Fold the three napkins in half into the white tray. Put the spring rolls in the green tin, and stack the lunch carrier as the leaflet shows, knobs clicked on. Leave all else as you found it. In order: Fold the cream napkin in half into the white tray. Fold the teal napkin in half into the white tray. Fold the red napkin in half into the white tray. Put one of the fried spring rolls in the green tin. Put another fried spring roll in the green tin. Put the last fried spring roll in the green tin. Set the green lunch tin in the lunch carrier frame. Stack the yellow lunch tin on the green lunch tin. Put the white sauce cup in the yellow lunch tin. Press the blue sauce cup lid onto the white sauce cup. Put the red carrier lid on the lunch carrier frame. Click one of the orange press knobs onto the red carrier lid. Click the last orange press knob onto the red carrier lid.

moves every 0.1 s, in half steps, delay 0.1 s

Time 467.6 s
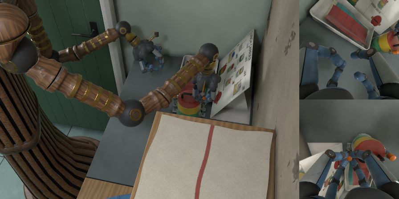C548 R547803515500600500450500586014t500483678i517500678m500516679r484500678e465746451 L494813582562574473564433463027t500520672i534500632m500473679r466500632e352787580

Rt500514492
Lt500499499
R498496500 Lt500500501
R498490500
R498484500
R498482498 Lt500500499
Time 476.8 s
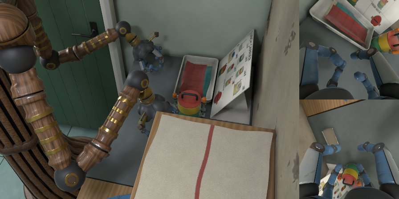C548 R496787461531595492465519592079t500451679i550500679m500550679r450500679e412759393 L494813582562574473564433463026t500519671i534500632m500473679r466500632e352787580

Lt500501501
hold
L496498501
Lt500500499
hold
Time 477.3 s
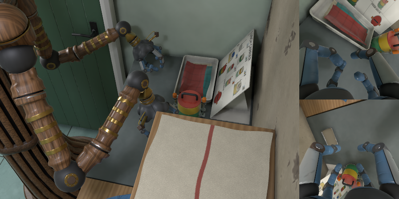C548 R496787461530595492465519592079t500451679i550500679m500550679r450500679e413759393 L494813582561574473564433463027t500520672i534500632m500473679r466500632e352787580

Lt500499499
Lt500500501
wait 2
Lt500500499
Lt500501500
Lt500500499
Lt500499499
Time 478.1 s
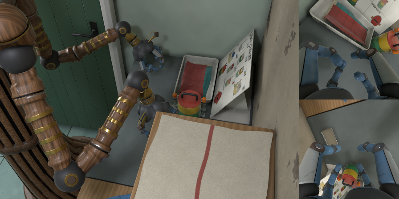C548 R496787461530595492465519592079t500451679i550500679m500550679r450500679e413759393 L494813582562574473564433463028t500520672i534500632m500473679r466500632e352787580

hold
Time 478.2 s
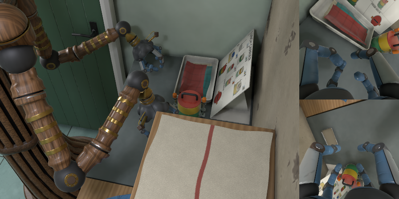C548 R496787461530595492465519592079t500451679i550500679m500550679r450500679e413759393 L494813582562574473564433463027t500520672i534500632m500473679r466500632e352787580

Lt500500501
Lt500501502
Lt500501501
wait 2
Lt500500499
hold
Lt500499499
Lt500499500
Lt500501501
Lt500501501
Lt500500499
Lt500500499
Lt500500499
Lt500499499
Lt500499500
Lt500500501
Lt500501502
hold
Lt500500499
Lt500500499
hold
Lt500499499
Lt500499500
Lt500500501
Lt500501502
Lt500501501
Lt500500499
Lt500501500
Lt500500499
Lt500499499
hold
Lt500500501
Lt500501502
Lt500501501
hold
Lt500501500
Lt500500499
hold
Lt500499499
hold
Lt500501501
Lt500500501
Lt500499499
Lt500500499
Lt500500499
Lt500499499
Lt500499500
Lt500500501
Lt500501502
Lt500501501
Lt500500499
Lt500501500
Lt500500499
Lt500499499
Lt500499499
Lt500500501
Lt500501502
hold
Lt500500499
Lt500501500
Lt500500499
Lt500499499
Lt500499499
Lt500500501
Lt500501502
Lt500501501
Lt500500499
Lt500501500
Lt500500499
Lt500499499
hold
Lt500500501
Lt500501502
Lt500501501
Lt500500499
Lt500501500
Lt500500499
Lt500499499
hold
Lt500500501
Lt500501502
Lt500501501
Lt500500499
Lt500500499
hold
Lt500499499
hold
Lt500500501
Lt500501502
Lt500501501
Lt500500499
Lt500500499
hold
Lt500499499
Lt500499500
Lt500500501
Lt500501502
Lt500501501
Lt500500499
Lt500501500
Lt500500499
Lt500499499
hold
Lt500500501
Lt500501502
Lt500501501
hold
Lt500501500
Lt500500499
hold
Lt500499499
hold
Lt500501501
Lt500500501
Lt500499499
Lt500500499
Lt500500499
Lt500499499
Lt500499500
Lt500500501
Lt500501502
Lt500501501
Lt500500499
Lt500501500
Lt500500499
Lt500499499
Lt500499499
Lt500500501
Lt500501502
hold
Lt500500499
Lt500501500
Lt500500499
Lt500499499
Lt500499499
Lt500500501
Lt500501502
done
